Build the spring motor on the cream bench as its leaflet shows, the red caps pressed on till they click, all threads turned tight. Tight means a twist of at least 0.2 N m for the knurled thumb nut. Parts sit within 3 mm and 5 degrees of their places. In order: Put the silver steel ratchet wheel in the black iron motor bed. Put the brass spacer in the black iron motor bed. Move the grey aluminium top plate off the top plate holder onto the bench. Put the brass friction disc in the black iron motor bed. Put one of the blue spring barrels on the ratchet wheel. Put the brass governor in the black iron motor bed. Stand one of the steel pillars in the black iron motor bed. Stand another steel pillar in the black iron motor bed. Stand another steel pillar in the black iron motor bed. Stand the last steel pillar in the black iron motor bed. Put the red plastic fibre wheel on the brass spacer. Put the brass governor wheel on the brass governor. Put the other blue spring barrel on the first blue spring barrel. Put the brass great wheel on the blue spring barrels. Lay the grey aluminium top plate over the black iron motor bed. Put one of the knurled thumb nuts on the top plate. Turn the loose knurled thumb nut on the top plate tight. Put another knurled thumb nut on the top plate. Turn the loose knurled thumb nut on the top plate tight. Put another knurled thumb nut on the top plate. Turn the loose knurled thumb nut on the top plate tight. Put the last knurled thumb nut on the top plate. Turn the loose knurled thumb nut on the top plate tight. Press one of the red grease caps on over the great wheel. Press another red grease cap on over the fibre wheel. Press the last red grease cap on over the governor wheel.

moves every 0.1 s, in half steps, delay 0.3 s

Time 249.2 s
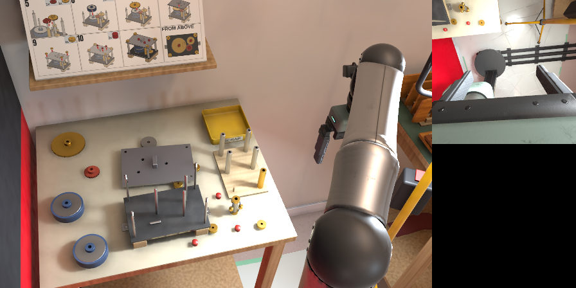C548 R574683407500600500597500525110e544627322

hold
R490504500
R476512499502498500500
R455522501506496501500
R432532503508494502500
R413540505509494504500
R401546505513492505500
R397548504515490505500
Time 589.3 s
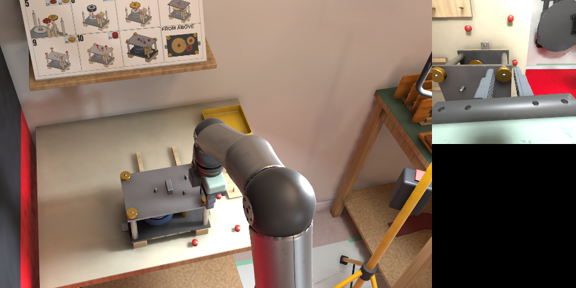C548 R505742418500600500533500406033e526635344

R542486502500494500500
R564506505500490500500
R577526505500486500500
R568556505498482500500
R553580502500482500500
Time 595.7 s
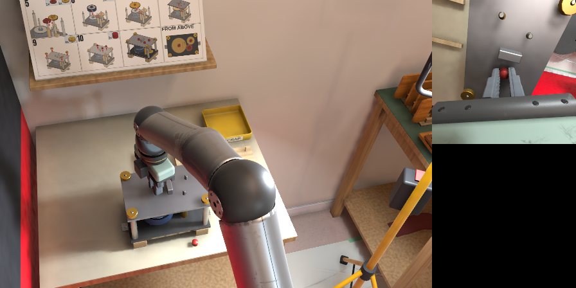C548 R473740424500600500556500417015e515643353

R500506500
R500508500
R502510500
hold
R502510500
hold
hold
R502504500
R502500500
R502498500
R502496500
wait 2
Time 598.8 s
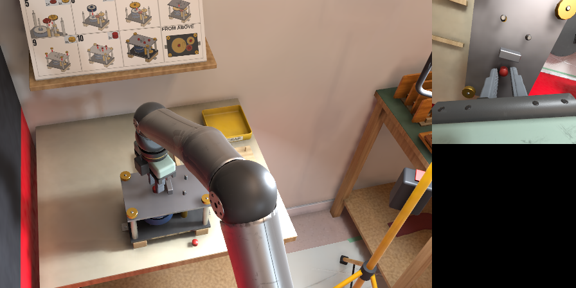C548 R474737424501600500560500420028e515642352

R561490532500430500500
R557494530500430500500
R553498529500430500500
R554500527500430500500
R552510527498430500500
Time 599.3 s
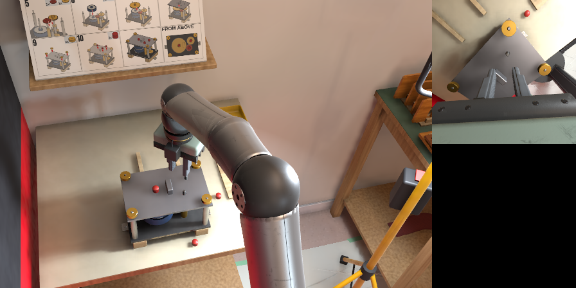C548 R489730432500600500594500465028e524642355

R550516526500430500500
R544526525500430500500
R540536522500430500500
R535544519500430500500
R530552514500430500500e533522527
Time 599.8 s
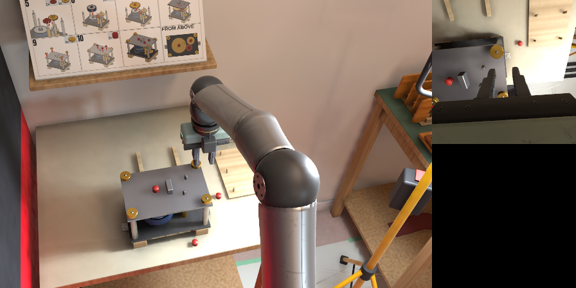C548 R504732440500600500595500532028e533644360

R522560511502432500500
R518566510500432500500
R511568506500436498500
R507568504500444500500
R504564501500460500500
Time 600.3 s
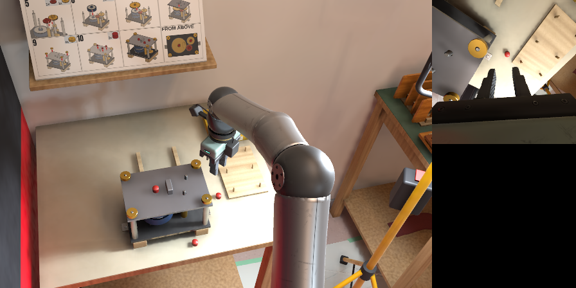C548 R513745445500600500554500584028e541649367

R502558500502476500500
R500544500
R500528500500498500500
R500514500
R500504500
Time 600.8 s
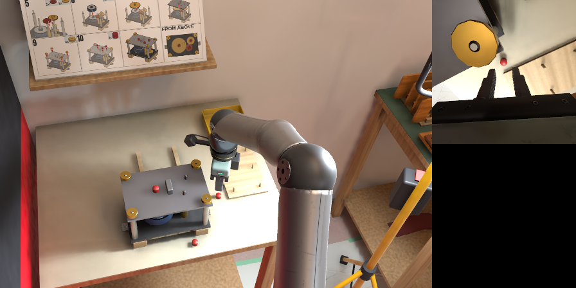C548 R515763446500600500511500599028e544657375

hold
hold
R500510500
R500522498
R500532498
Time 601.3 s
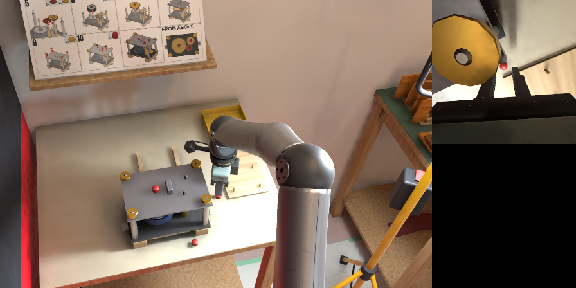C548 R515767446500600500510500599028e544659377

R500532498
R500526500
R500518500
R500510500
hold
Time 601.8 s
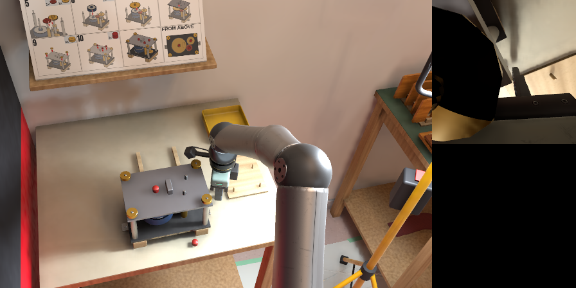C548 R515773445500600500510500599028e544661379

hold
R500498500500500500472
hold
hold
hold
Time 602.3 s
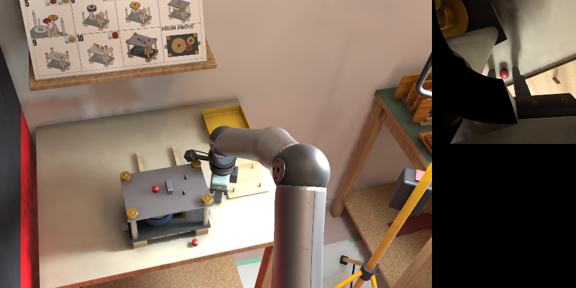C548 R515776446500600500510500599028e544662380

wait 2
R500484500
R500462500
R500436500
R498414500
R491398492500500500500
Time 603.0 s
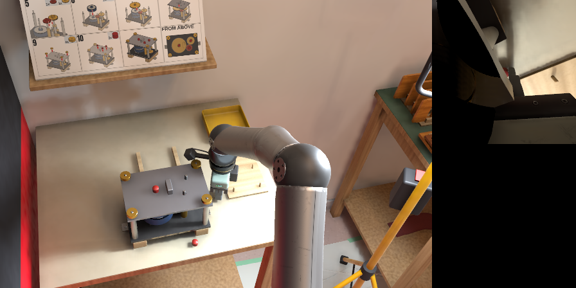C548 R515773446500600500510500599015e544662379

R483394484
R469402471
R455416459
R441436446e485464454
R435456438
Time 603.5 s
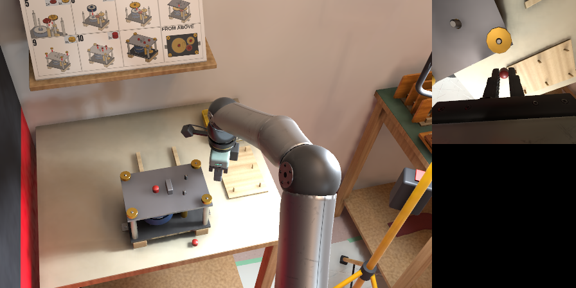C548 R513750444500600500510500599015e544651369

R440472443
R446482451
R461494462
R472504474
R484514487
